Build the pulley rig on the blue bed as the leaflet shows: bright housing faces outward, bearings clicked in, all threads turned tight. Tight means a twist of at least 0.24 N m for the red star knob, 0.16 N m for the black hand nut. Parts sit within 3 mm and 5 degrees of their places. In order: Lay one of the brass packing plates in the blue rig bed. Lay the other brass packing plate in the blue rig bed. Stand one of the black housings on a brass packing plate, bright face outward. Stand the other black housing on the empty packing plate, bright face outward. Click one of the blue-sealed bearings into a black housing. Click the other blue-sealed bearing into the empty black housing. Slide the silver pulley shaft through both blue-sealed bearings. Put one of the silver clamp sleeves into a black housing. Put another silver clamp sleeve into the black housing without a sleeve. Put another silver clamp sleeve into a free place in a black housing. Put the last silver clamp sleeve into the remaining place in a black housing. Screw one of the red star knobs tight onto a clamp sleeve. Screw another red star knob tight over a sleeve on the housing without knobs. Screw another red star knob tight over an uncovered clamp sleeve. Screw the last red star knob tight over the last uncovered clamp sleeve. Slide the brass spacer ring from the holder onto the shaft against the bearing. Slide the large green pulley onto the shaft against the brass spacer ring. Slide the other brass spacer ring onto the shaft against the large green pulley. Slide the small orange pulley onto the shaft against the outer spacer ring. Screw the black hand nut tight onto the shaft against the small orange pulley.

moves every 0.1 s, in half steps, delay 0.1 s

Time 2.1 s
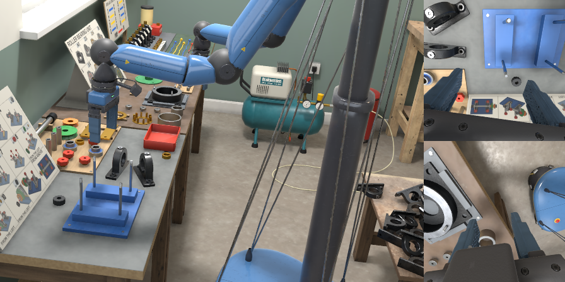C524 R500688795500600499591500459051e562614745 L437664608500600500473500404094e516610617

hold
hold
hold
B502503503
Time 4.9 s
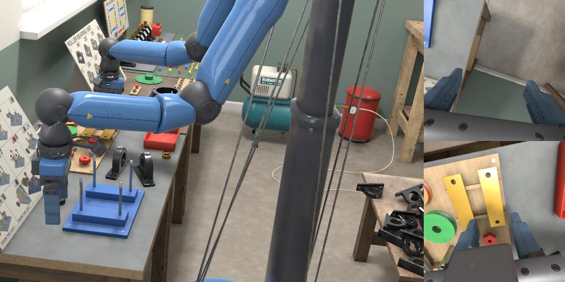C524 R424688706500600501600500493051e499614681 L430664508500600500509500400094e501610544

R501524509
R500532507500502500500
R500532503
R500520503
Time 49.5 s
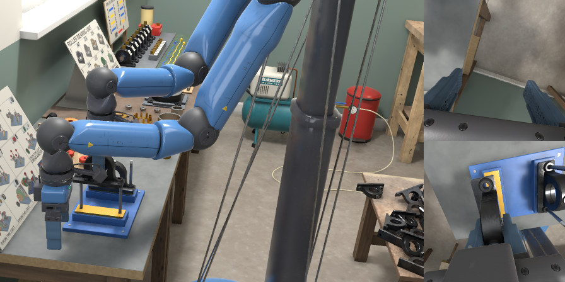C524 R442670568500600500507500600027e493617629 L430679508500600500509500400094e501626544

R505500506
R505500504
R508500501
hold
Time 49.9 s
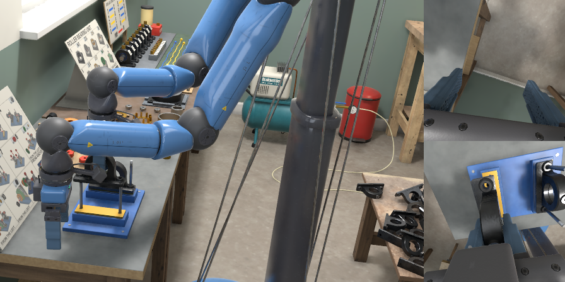C524 R442670569500600500508500600027e494618630 L430679508500600500509500400094e501626544

R506500498
R506500495
R505500494
hold
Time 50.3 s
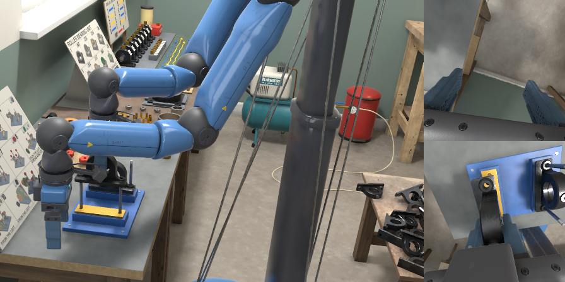C524 R443670569500600501507499600027e494618629 L430679508500600500509500400094e501626544

R505498494
R504498492
R504498492
R501500494
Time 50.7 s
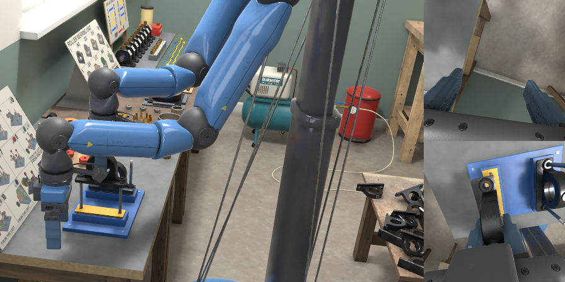C524 R443670568500600501507499600027e494618629 L430679508500600500509500400094e501626544

R498498497
R494498499
R492498499
R490498500
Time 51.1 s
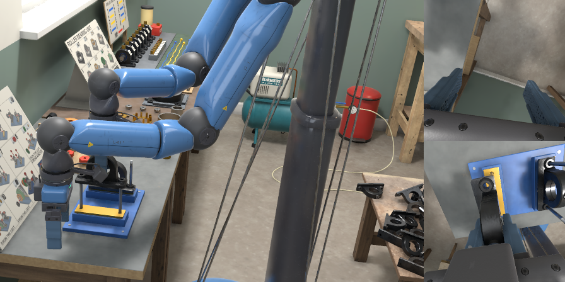C524 R443670567500600501507499600027e494617628 L430679508500600500509500400094e501626544

R494500502
R497500502
R498500504
hold
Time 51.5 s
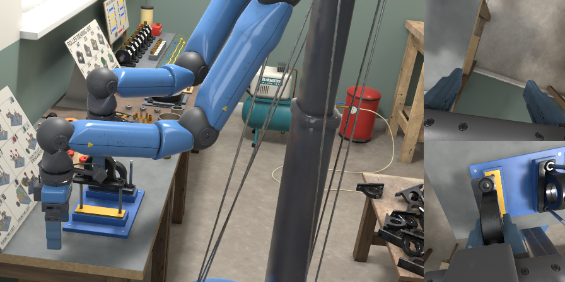C524 R442670567500600501507499600027e493617628 L430679508500600500509500400094e501626544

R499500506
R499500506
R499500506
hold
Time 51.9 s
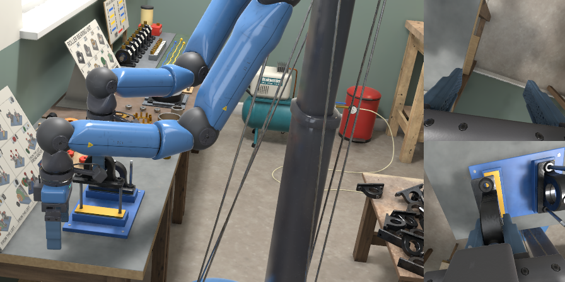C524 R442670568500600500507500600027e493617629 L430679508500600500509500400094e501626544

R501500504
R501500504
R502500506
hold
